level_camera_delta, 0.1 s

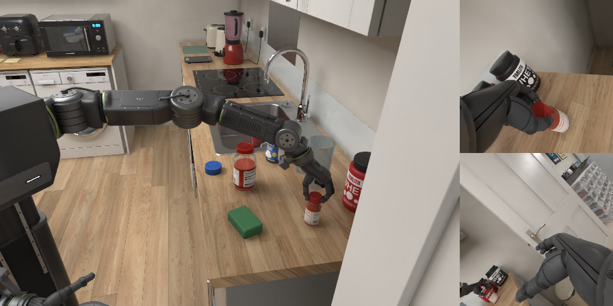R -254 539 384, 81 0 59, 59 0 -81, 78, tips 13 -6 105, 17 84 106, 3 84 105, -11 85 102, -23 83 88. L 247 581 729, 0 100 0, -93 0 36, 29, tips 23 -19 104, 19 -61 105, 4 -60 105, -8 -36 47, -18 -35 42. Camera 680, 0 51 86, 100 0 0

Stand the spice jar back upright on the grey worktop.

R500500500500500500501t500500500m500499500r500500500l500502500 L500501500500500500485t499493499i499504499m501504499r500500500l500500500
